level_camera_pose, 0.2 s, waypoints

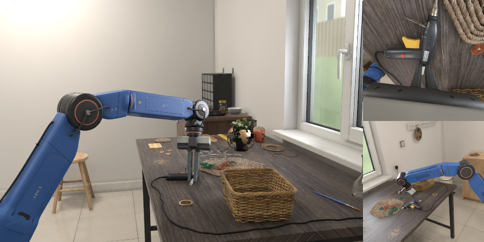R 33 441 1367, -7 93 -35, 98 0 -19, 10. Camera 462, 0 15 99, 100 2 0
R508610592493593465598500481010

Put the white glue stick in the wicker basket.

R508612591490585449598500481000
